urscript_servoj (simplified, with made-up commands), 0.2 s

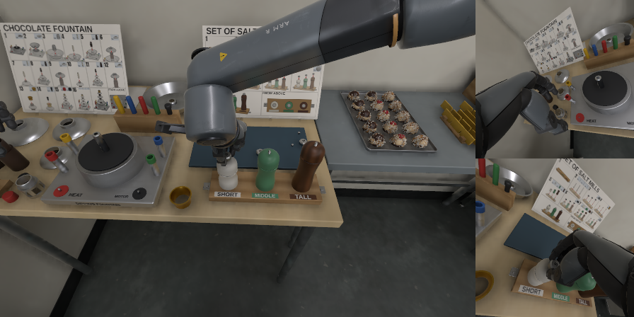R joints 120 39 -106 104 -99 69 -72, 491 30 993, -1 1 -100, 96 -27 -1, 16, tips 16 30 123, 25 62 124, 6 62 124, -13 40 60. L joints 86 131 -80 119 -92 63 -140, 439 445 1107, 0 1 -100, -88 -47 -1, 60, tips 16 -8 124, 27 -85 125, 6 -85 125, -13 -40 66. Torso joints 642. Base. Head 0 49. Camera 128 0 1394, 66 0 -75, 0 -100 0
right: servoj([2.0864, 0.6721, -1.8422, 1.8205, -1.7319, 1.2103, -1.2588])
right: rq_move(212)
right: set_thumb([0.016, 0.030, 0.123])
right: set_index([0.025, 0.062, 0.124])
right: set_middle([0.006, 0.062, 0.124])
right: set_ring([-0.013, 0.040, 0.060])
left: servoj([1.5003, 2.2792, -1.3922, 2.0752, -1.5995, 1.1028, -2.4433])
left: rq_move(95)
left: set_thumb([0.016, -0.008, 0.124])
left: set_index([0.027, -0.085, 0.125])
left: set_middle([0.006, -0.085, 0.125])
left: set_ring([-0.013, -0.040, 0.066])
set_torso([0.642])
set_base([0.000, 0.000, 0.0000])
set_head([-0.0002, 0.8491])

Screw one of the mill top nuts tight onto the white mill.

right: servoj([2.0722, 0.5174, -1.8366, 1.6256, -1.5659, 1.4633, -0.9512])
right: rq_move(252)
right: set_thumb([0.018, 0.045, 0.119])
right: set_index([0.024, 0.056, 0.122])
right: set_middle([0.006, 0.054, 0.121])
right: set_ring([-0.013, 0.042, 0.057])
left: servoj([1.5001, 2.2787, -1.3930, 2.0741, -1.5987, 1.1019, -2.4440])
left: set_ring([-0.013, -0.040, 0.067])
set_base([0.000, 0.000, -0.0002])
